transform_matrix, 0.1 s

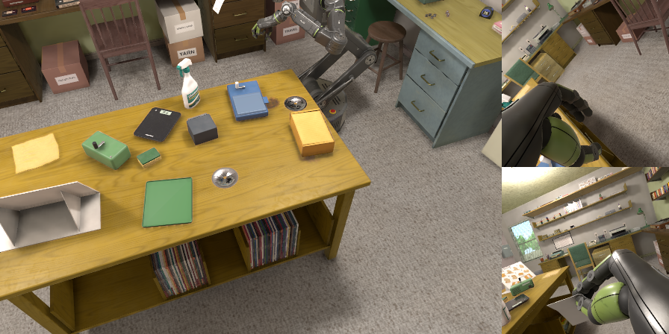R 558 -267 996, 45 83 -33, 85 -29 44, 0, tips 15 41 123, 24 48 125, 6 54 124, -10 43 56, -22 42 51. L 457 217 967, 19 -9 -98, -88 42 -21, 39, tips 15 -20 125, 23 -74 126, 6 -74 125, -10 -40 66, -21 -39 59. Base. Camera 1026 2045 2125, -16 -63 -76, -96 29 -3
right matrix: -0.266 0.850 0.455 0.558 0.480 -0.292 0.827 -0.267 0.836 0.439 -0.330 0.996; gripper: 0.000; thumb: 0.015 0.041 0.123; index: 0.024 0.048 0.125; middle: 0.006 0.054 0.124; ring: -0.010 0.043 0.056; little: -0.022 0.042 0.051
left matrix: -0.427 -0.883 0.194 0.457 -0.904 0.419 -0.085 0.217 -0.006 -0.212 -0.977 0.967; gripper: 0.039; thumb: 0.015 -0.020 0.125; index: 0.023 -0.074 0.126; middle: 0.006 -0.074 0.125; ring: -0.010 -0.040 0.066; little: -0.021 -0.039 0.059
base: 0.000 0.000 0.000

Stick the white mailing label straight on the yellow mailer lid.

right matrix: -0.266 0.850 0.455 0.559 0.479 -0.293 0.827 -0.267 0.836 0.439 -0.329 0.996; thumb: 0.017 0.049 0.120; index: 0.022 0.043 0.123; middle: 0.006 0.049 0.121; little: -0.021 0.042 0.051
left matrix: -0.428 -0.883 0.194 0.458 -0.904 0.419 -0.086 0.217 -0.005 -0.212 -0.977 0.967; ring: -0.010 -0.040 0.065
base: -0.007 0.030 -0.010
